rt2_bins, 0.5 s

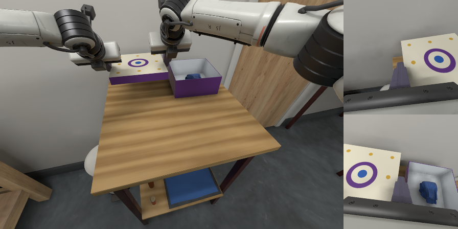R 716 22 127, 65 13 -75, 21 -98 1, 0. L 667 245 128, 74 18 -65, 23 -97 -1, 0. Base. Head 0 44. Camera 152 0 367, 72 0 -69, 0 -100 0

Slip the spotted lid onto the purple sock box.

0 144 61 129 133 134 125 255 148 62 133 132 133 124 253 128 128 128 128 128
